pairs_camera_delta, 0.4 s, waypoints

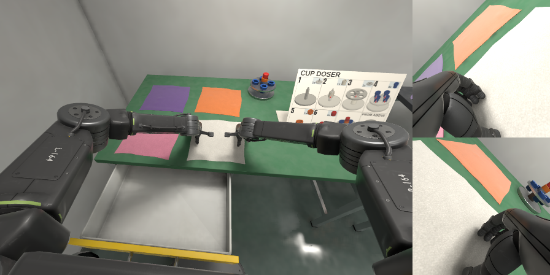R 150 7 752, 0 64 77, 8 -77 64, 50, tips 13 8 104, 18 70 105, 3 71 105, -10 71 102, -23 73 92. L -38 -2 760, 0 64 77, -9 77 -63, 50, tips 13 -8 105, 18 -70 106, 3 -71 105, -11 -71 102, -23 -73 92. Base. Head 5 50. Camera 1445, 0 -64 -77

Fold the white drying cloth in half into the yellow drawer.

R: position x=+0 y=+2 z=+3 rotation rx=-0.2 ry=+0.0 rz=+0.0 grip=-16 thumb thumb_x=+0 thumb_y=+5 thumb_z=+0 index index_x=+0 index_y=-5 index_z=+0 middle middle_x=+0 middle_y=-5 middle_z=+0 ring ring_x=+0 ring_y=-5 ring_z=+0 little little_x=+0 little_y=-5 little_z=+0 | L: position x=+0 y=+2 z=+3 rotation rx=-0.2 ry=-0.1 rz=+0.0 grip=-17 thumb thumb_x=+0 thumb_y=-6 thumb_z=+0 index index_x=+0 index_y=+4 index_z=+0 middle middle_x=+0 middle_y=+5 middle_z=+0 ring ring_x=+0 ring_y=+5 ring_z=+0 little little_x=+0 little_y=+4 little_z=+0 | base forward=+0 left=+0 turn_left=+0.0
